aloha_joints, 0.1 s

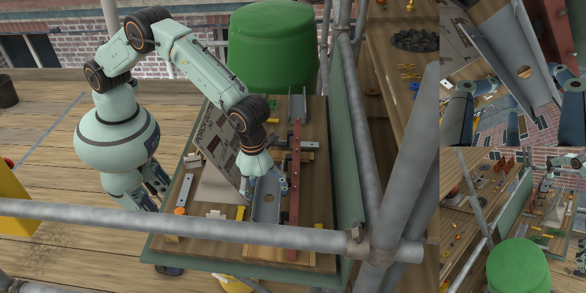R joints 32 46 68 5 59 26, 539 -337 186, 5 0 -100, 49 -87 3, 65, tips 0 -25 145, 60 35 147, -22 14 146. Torso joints 310. Base. Camera 622 -947 879, -21 73 -65, 98 18 -11
[0.565, 0.804, 1.186, 0.083, 1.036, 0.457, 0.46, 0.000, -0.025, 0.145, 0.060, 0.035, 0.147, -0.022, 0.014, 0.146, 0.310, 0.000, 0.000, 0.000]

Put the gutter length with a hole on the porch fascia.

[0.554, 0.841, 1.135, 0.055, 1.078, 0.483, 0.35, 0.000, -0.023, 0.144, 0.053, 0.031, 0.148, -0.019, 0.014, 0.145, 0.310, 0.000, 0.000, 0.000]
